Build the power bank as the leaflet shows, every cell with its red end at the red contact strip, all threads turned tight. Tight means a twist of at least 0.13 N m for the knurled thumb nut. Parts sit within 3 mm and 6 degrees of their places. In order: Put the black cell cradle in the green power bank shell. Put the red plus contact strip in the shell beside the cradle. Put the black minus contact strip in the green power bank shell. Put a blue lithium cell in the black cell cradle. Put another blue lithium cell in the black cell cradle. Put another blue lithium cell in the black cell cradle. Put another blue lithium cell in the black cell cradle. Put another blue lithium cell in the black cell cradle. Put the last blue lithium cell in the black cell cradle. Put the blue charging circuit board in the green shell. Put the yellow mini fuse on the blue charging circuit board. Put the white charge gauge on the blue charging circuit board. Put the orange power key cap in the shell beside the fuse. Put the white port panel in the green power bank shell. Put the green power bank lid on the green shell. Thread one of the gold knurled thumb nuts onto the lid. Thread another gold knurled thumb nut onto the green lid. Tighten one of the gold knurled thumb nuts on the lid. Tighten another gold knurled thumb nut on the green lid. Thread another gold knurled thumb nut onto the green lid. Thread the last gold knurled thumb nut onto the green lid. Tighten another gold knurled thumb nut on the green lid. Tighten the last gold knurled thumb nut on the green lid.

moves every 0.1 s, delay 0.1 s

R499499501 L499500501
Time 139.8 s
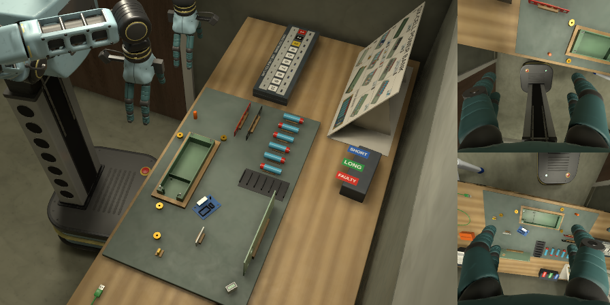C553 R448706453500600500520500598112t519434631i519566631m481566631r481434631e375650428 L467733528500600500481500402112t519566631i519434631m481434631r481566631e461689603

B502496496
B507487487
B513475476
B518463465
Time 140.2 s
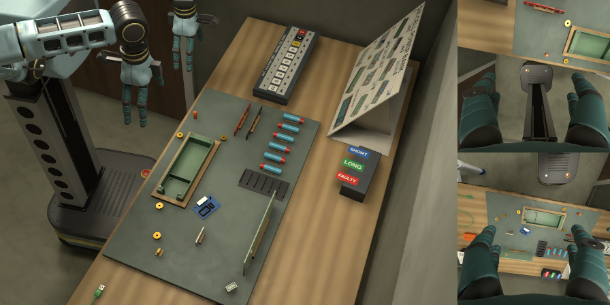C553 R446706447500600499524501597112t519434631i519566631m481566631r481434631e373650422 L468733520500600499477499403112t519566631i519434631m481434631r481566631e465689593

B523454456
B525448450
B526446447
B525447449
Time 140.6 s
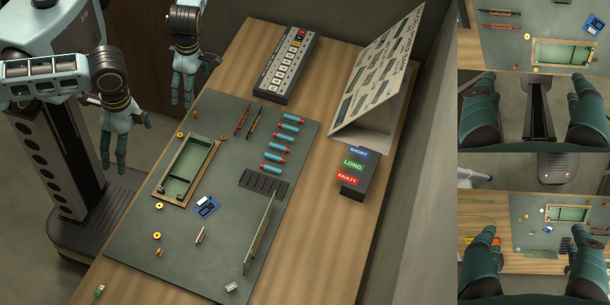C553 R436707405500600500539500592112t519434631i519566631m481566631r481434631e361650399 L470734474500600500461500408112t519566631i519434631m481434631r481566631e477689555

B523452454
B519460462
B514471472
B508484484
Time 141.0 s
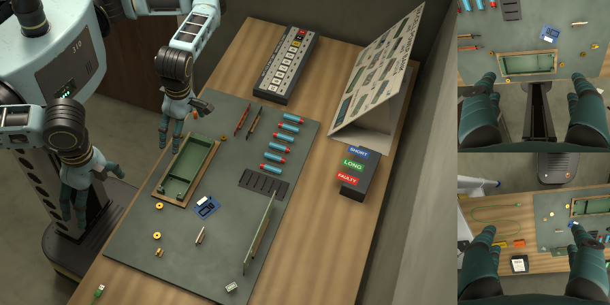C553 R425707381500600501549499587112t519434631i519566631m481566631r481434631e349650381 L466734446500600501452501412112t519566631i519434631m481434631r481566631e483689523

hold
hold
L500499504
hold
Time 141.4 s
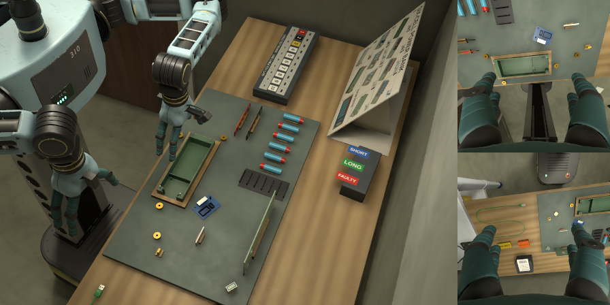C553 R425706383500600500549500587112t519434631i519566631m481566631r481434631e348650380 L466733448500600500452500412112t519566631i519434631m481434631r481566631e483689521

hold
hold
hold
hold
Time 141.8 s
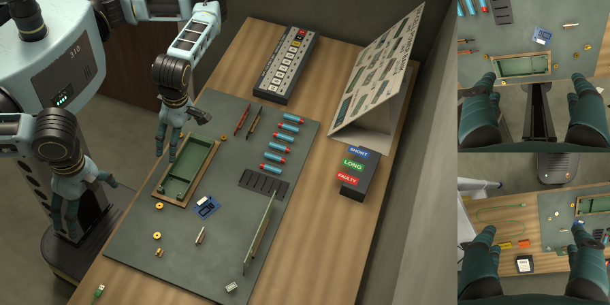C553 R425707381500600500549500587112t519434631i519566631m481566631r481434631e348650380 L466733446500600500452500412112t519566631i519434631m481434631r481566631e483689520

hold
R499504501e502504500 L500504501e500504499
R499511500e502511500 L499511500e500512499
R499520500e502519500 L499520500e500520499
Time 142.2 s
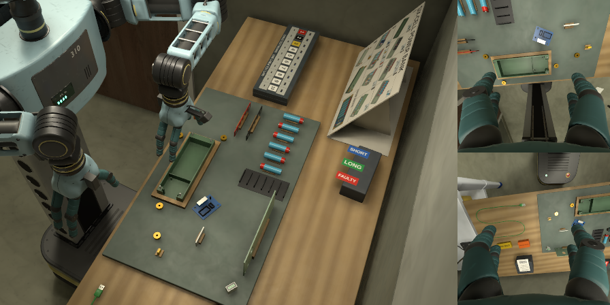C553 R425708382500600500549500587112t519434631i519566631m481566631r481434631e348652380 L466735447500600500452500412112t519566631i519434631m481434631r481566631e483691520

R500527501e502524499 L499527501e500526500
R500529502e502526499 L500530502e500528500
R500528502e502526499 L500528502e500527500
R499526502e501525500 L500526502e500526500
